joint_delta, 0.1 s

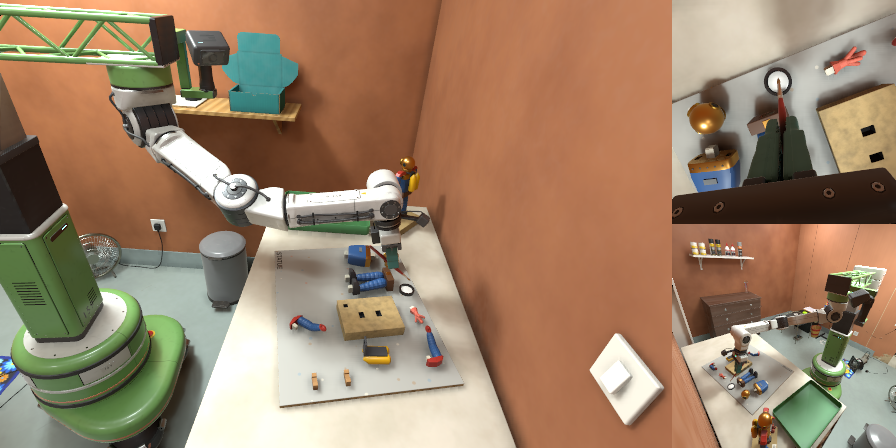R joints 51 73 -65 52 -119 84 3, 969 -251 114, 24 -2 -97, -12 -99 -1, 8. Torso joints 434. Base. Camera 703 -982 699, 12 84 -53, 99 -10 6

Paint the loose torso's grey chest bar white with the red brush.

R470502495448499504494492 B500500500
